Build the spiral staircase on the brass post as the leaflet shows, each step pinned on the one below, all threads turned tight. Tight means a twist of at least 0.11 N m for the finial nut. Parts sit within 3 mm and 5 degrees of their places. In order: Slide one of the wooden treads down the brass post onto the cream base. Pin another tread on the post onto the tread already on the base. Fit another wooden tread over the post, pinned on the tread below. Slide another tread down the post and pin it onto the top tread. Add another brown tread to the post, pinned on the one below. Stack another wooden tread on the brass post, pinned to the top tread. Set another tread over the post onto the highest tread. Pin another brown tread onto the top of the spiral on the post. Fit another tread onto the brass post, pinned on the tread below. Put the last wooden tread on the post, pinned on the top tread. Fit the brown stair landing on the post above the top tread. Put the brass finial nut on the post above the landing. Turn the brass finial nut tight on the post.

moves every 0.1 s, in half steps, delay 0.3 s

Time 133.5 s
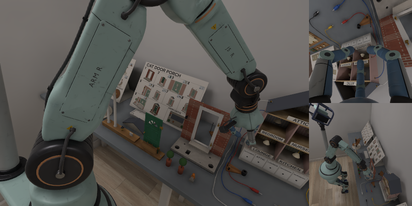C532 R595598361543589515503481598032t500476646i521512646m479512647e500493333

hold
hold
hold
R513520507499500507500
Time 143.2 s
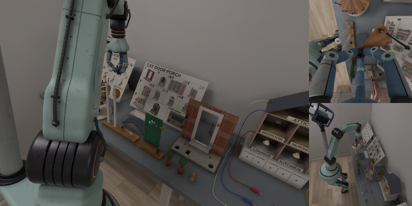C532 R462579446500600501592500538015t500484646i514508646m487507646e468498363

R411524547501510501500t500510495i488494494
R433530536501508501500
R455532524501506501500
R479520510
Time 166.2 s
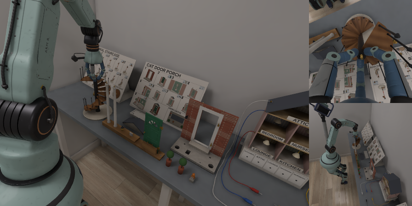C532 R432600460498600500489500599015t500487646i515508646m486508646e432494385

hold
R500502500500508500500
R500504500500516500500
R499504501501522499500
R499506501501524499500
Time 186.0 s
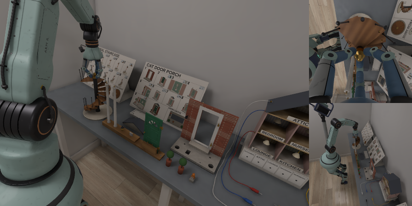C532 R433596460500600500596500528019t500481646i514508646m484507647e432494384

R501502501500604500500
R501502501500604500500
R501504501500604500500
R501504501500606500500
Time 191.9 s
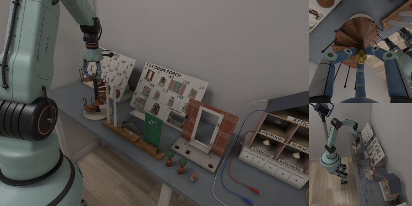C532 R432598461500600500480500402023t500482646i518510647m483510647e432494385

Rt500507497i488493495m512493495
Rt500507496i489494495m511494495
R500500500501508499500
R500500500501544499500
R500500500500582500500
R500500500500600500500
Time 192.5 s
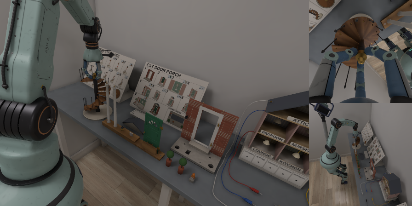C532 R432598461500600500479500402020t500484646i517509646m484509646e432494385

R500500500500604500500t500508496i488494494m511493494
R499500501501604501500t500509496i486494494m512492494
R499500501501604501500i485494493m512492493
R499500501500606500500m511492494
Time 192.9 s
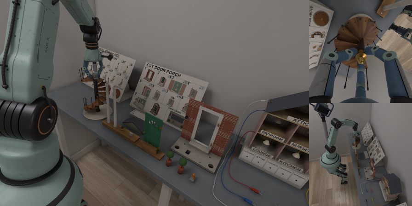C532 R432598460500600500427500431020t500484646i517509646m485510646e432494385

R499500501500604500500
R499500501500604500500i485495493
R499500501500604500500
R500500503500604500500
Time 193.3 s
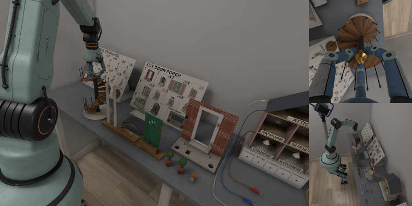C532 R432598460500600500400500503019t500483646i517508646m486509646e432494385

R500500503501604501500
R499500504501604501500
R499500504500604500500
R499500504500604500500
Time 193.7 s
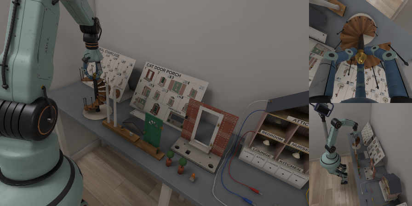C532 R432598460500600500431500572019t500483646i517508646m485509646e432494385

R499500504501604501500
R500500503501604501500t500511495i486497494m511494494
R500500503500602500500
R500500503500604500500
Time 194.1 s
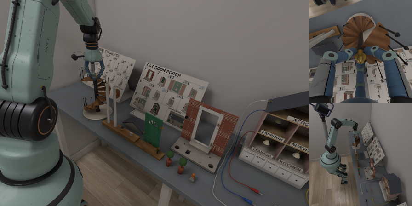C532 R432598460500600500502500600019t500482646i516507646m485508646e432494385

R500500503501604499500
R500500503501604499500t500511495i488495495m513494494
R502500504500604500500
R502500504501606501500
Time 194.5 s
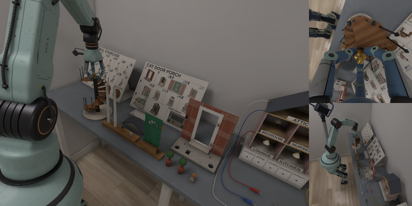C532 R432599460500600500571500570019t500482646i515508646m484508646e432494385

R500500503501606499500
R501500501500606500500
R503502503500602500500
R501500501500604500500
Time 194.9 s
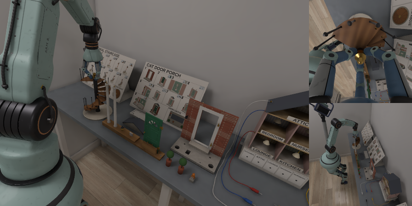C532 R432598460500600500600500499019t500483646i515508646m484508646e432494385

R501500501501604499500
R501502501501604499500
R501500501500598500500
R501500501500562500500
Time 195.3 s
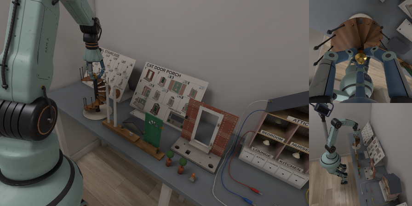C532 R432598460500600500577500436019t500483646i515509646m484509646e432494385

R501502501500522500500
Ri488493493m514492492
hold
Rt500507497i491495495m510494495
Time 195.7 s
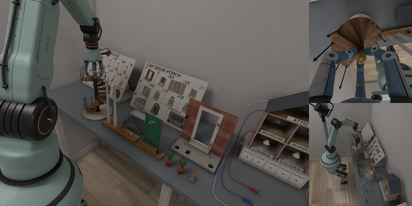C532 R432599460500600500523500403019t500484646i515509646m484509647e432494385

Rt500502499i497498499m504498499
Rt500499500i501501500m499501500
Rt500497500i502502500m497502500
Rt500495500i504503500m496502500
Ri503502500
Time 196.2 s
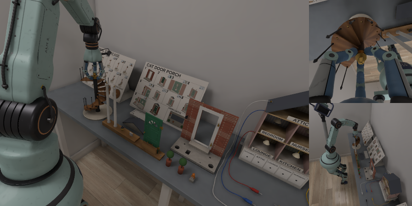C532 R432599460500600500521500402021t500483646i517509646m483510647e432494385

hold
Rt500498500
R499500499500492500500i501500500
R499500501500456500500
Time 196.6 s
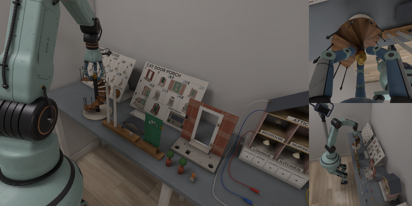C532 R432599461500600500522500402030t500478646i520512646m480512647e432494385

R499498501500418500500t500499501
R500500500500400500500
R501500499500396500500
R500500500500398500500
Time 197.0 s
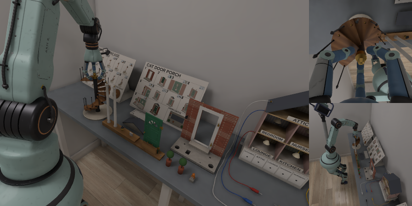C532 R432599461500600500551500414031t500477646i521512646m479512647e432494385

R500500500500396500500
R500500500500396500500
R500500500500396500500
R500500500500394500500
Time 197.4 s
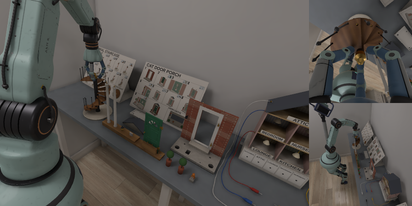C532 R432599461500600500597500474032t500476647i521512646m479512647e432494385

R500500500500394500500
R500500500500396500500
R500500500500396500500
R500500500500396500500
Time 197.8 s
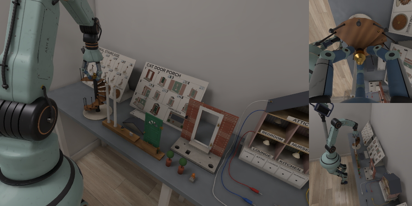C532 R432599461500600501586500550032t500476647i521512646m479512647e432494385

R500500500499396499500
R500500500499394499500
R500500500500396500500
R501500501500396500500
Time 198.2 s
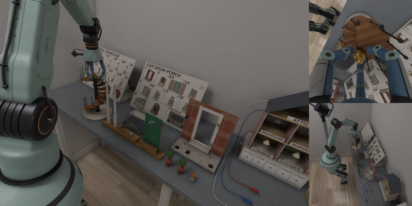C532 R432599460500600501526499597032t500476647i521512646m479512647e432494385

R500500500500396500500
R500500500500396500500
R500500500499396499500
R500500500499398499500
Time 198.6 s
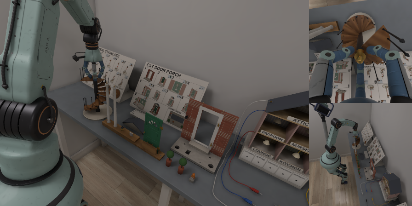C532 R432599461500600501451499587032t500476647i521512646m479512647e432494385

R499500501500396500500
R500500500500394500500
R500500500500394500500
R500500500500396500500
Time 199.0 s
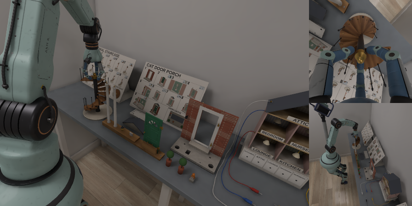C532 R432599461500600500404500528032t500476647i521512646m479512647e432494385

R500500500500396500500
R500500500500396500500
R500500500500396500500
R500500500500394500500
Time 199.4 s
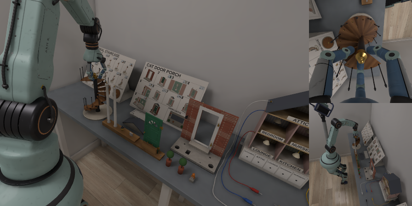C532 R432599461500600500408500460032t500476647i521512646m479512647e432494385

R500500500500402500500t500506500i496498500m505497500
R500500500501440499500
R500500500501480499500t500506500i496498500m505497500
Rt500506500i496498500m505497500
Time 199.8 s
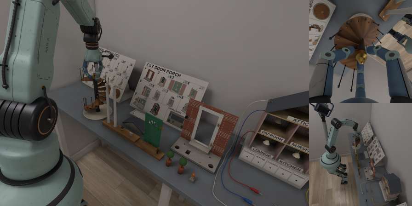C532 R432599461500600500471500404030t500477647i520512646m480511647e432494385

R500500500500500500500t500506500i500500499m501500500
Rt500503499i497498499m504498498
Rt500506497i491495496m510495495
Rt500509494i486492493m515492492
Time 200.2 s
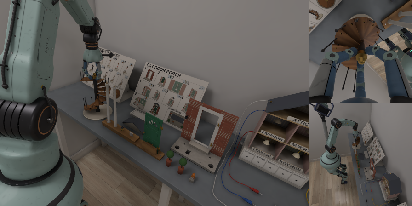C532 R432599461500600501480501402022t500484648i518511647m483509648e432494385

R501500499500508500500t500511494i485492492m516491491
R500500497500544500500m515492492
R497498497500582500500i486493493
R497498497500600500500i486494493
R497498500500604500500
